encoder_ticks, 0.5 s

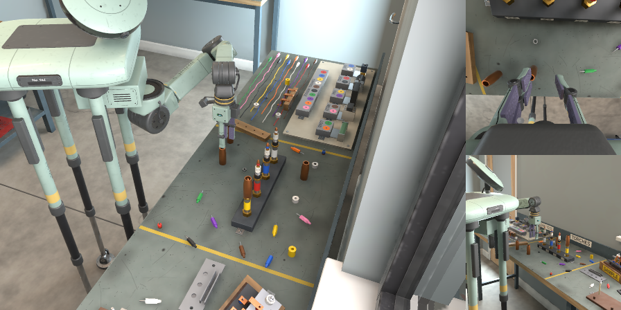R joints -47 106 56 131 55 103 111, 489 -120 996, 0 -1 -100, -41 -91 0, 44. Torso joints 603. Base. Camera 444 -1230 1854, 5 76 -64, 100 -6 0
1513,3255,2681,3541,2671,3216,3309,44,603,0,0,2048

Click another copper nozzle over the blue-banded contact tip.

1401,3229,2713,3625,2695,3174,3365,44,603,0,0,2048
